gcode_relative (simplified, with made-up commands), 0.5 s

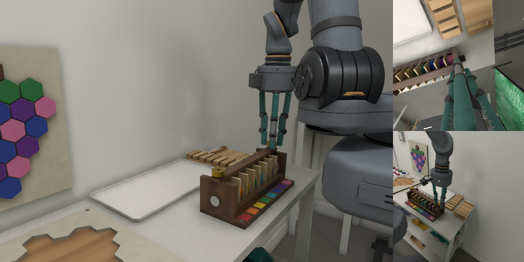R 345 -80 110, 1 0 -100, 42 -91 0, 32. Base. Camera 53 609 308, 61 -76 -23, -78 -63 0

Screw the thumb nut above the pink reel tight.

G91 G1 X-0.2 Y0.2 Z-0.4 A-0.4 B0.4 C63.1 S31.6
